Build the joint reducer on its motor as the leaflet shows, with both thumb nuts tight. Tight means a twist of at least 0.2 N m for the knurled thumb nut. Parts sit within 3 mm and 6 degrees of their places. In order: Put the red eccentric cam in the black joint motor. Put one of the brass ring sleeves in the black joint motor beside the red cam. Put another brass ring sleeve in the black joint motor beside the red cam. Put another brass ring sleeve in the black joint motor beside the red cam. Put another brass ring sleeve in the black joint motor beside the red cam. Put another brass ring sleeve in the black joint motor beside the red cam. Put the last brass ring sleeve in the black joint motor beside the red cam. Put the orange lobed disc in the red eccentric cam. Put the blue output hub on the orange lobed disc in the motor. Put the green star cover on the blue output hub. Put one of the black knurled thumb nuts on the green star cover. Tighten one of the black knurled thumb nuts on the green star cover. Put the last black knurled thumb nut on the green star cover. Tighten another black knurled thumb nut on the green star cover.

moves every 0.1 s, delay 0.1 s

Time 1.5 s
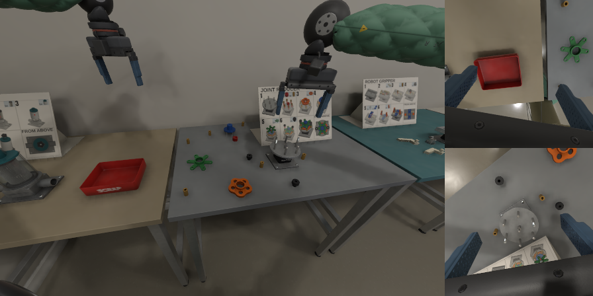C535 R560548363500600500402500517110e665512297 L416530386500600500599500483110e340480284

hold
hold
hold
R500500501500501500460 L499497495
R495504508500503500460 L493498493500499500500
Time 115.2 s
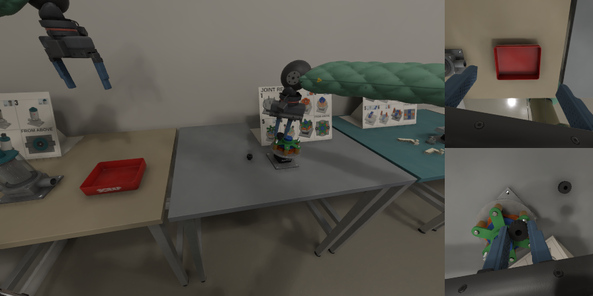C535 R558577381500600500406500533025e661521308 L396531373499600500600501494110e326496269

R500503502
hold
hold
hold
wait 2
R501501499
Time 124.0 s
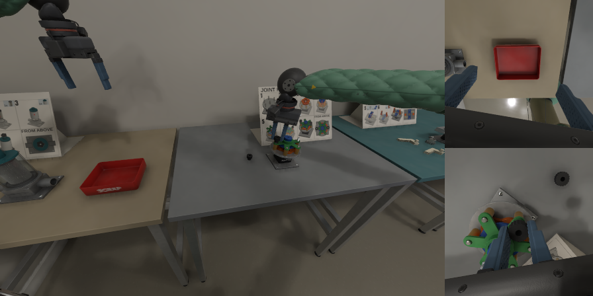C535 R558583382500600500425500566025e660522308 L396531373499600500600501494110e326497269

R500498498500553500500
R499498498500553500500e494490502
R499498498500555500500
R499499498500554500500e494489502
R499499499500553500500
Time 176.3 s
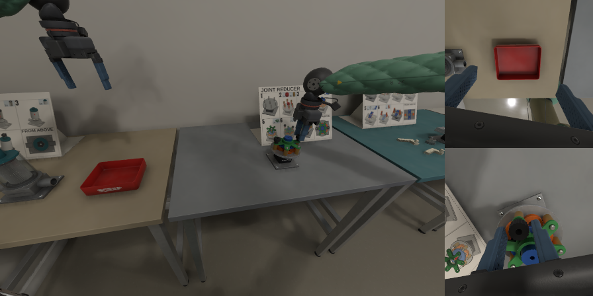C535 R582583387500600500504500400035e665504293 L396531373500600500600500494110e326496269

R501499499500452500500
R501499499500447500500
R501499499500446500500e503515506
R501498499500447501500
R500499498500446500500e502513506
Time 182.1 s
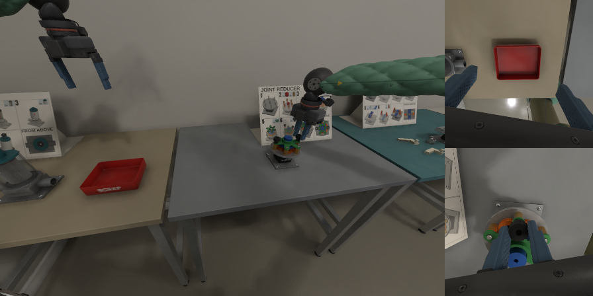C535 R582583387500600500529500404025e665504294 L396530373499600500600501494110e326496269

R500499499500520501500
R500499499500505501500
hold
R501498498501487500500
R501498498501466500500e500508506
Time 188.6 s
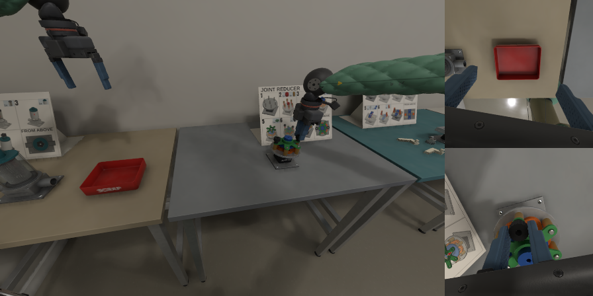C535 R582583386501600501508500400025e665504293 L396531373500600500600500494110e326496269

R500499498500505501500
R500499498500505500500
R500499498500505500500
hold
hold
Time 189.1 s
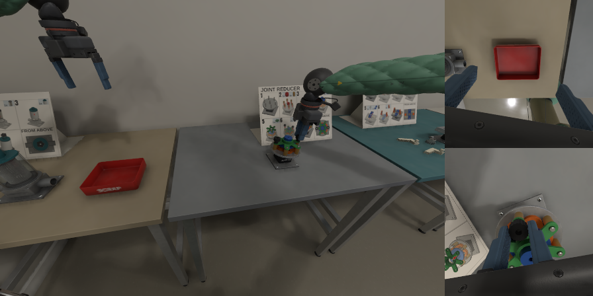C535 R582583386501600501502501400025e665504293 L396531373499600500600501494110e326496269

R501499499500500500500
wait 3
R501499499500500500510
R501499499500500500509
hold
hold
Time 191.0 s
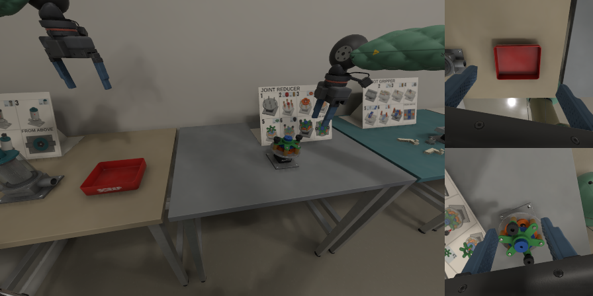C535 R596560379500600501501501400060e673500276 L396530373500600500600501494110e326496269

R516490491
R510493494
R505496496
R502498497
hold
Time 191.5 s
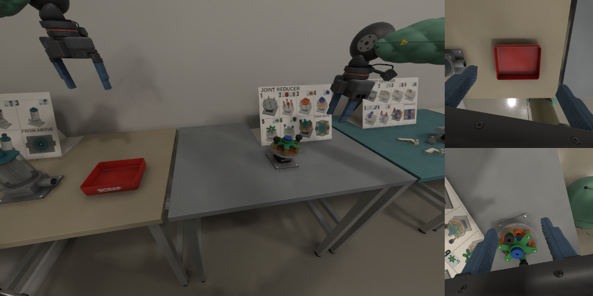C535 R602556376500600500501500400060e676501272 L396531373500600500600500494110e326497269

hold
hold
hold
hold
hold
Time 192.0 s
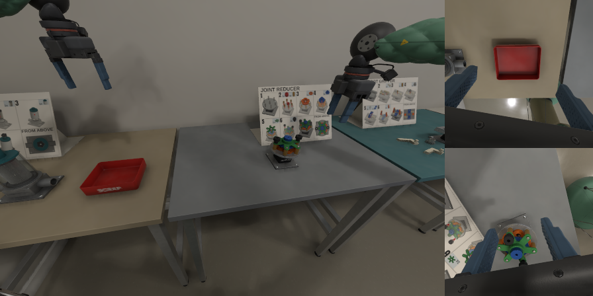C535 R602556376500600500501500400060e676501272 L396531373499600500600501494110e326496269

hold
hold
hold
hold
hold
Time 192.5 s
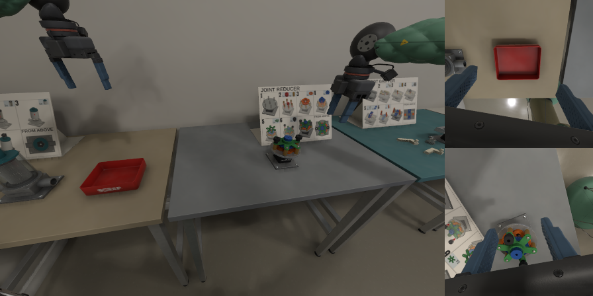C535 R602556376500600500501500400060e676501272 L396531373499600500600501494110e326497269

done
